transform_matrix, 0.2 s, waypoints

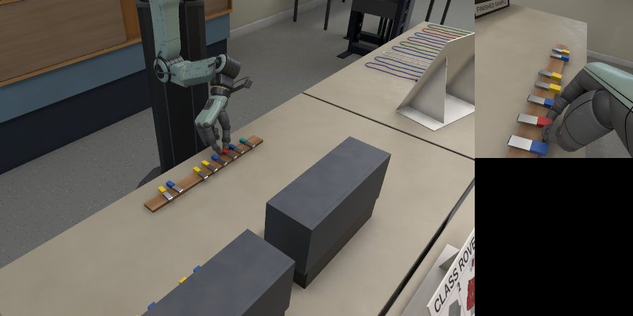R 473 147 29, 32 24 -92, 59 -81 0, 0, tips 19 42 148, 23 68 150, 8 52 84, -14 48 74. Base. Camera 1484 90 754, -79 9 -60, 11 99 0
matrix: 0.741 0.587 0.324 0.473 0.537 -0.809 0.238 0.147 0.402 -0.002 -0.916 0.029; gripper: 0.000; thumb: 0.019 0.042 0.148; index: 0.023 0.068 0.150; middle: 0.008 0.052 0.084; ring: -0.014 0.048 0.074
base: 0.000 0.000 0.000

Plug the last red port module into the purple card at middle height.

matrix: 0.741 0.587 0.326 0.477 0.538 -0.809 0.236 0.148 0.402 0.000 -0.915 0.047; thumb: 0.021 0.059 0.142; index: 0.025 0.051 0.144; middle: 0.008 0.052 0.080; ring: -0.014 0.049 0.071
